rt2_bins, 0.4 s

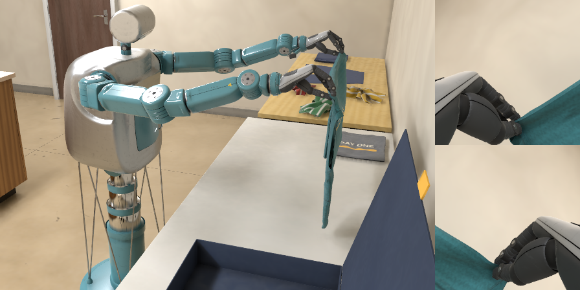R 827 -297 536, 87 1 -50, 50 0 87, 0, tips 16 36 126, 22 50 126, 8 50 127. L 820 315 536, 87 1 -50, -50 -1 -87, 0, tips 15 -35 125, 21 -48 125, 2 -48 125. Base. Camera 886 -1567 890, -26 88 -39, 96 29 1

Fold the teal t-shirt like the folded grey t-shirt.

0 128 128 128 128 128 128 255 128 128 128 128 128 128 128 128 128 128 128 128 128 128 128 255 128 128 128 128 128 128 128 128 128 128 128 128
